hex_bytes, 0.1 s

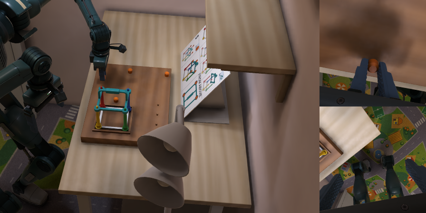R -283 946 853, 0 100 0, -47 0 -88, 110. L -173 1196 1307, 1 100 -1, -6 0 -100, 18. Base. Camera 1262, 4 72 69, 100 -5 0

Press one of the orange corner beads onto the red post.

80080080080080080000080E87274B800800800FFF800800800
